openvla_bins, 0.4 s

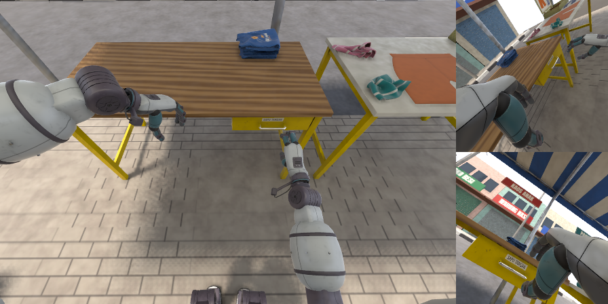R 245 -28 788, -1 -37 93, 0 -93 -37, 63, tips 21 17 153, 30 100 155, 6 100 154. L -205 -84 639, -1 55 83, -60 67 -45, 70, tips 21 -13 153, 30 -103 154, 6 -103 155. Base. Head 0 56. Camera 1409, 0 -56 -83

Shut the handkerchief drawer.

130 132 120 125 128 128 203 128 119 128 128 138 128 128 138 128 128 128 128 128 128 128 151 128 128 128 128 128 128 128 128 128 128 128 128 128 128
